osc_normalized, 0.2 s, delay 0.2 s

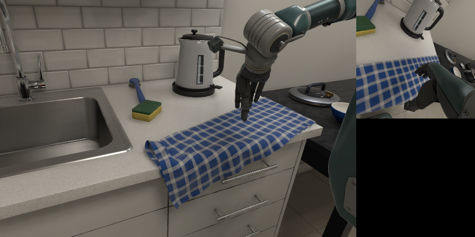R 444 -34 88, -10 4 -99, 85 -52 -10, 86, tips 15 -4 124, 21 97 125, 4 98 126, -13 97 122, -28 98 106. Camera -32 380 354, 81 -39 -44, -41 -91 3

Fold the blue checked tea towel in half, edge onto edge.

[-0.033, 0.201, -0.019, 0.011, 0.041, 0.230, -0.79, 0.000, 0.000, 0.000, 0.000, 0.000, 0.000, 0.000, 0.000, 0.000, 0.000, 0.000, 0.000, 0.000, 0.000, 0.000]
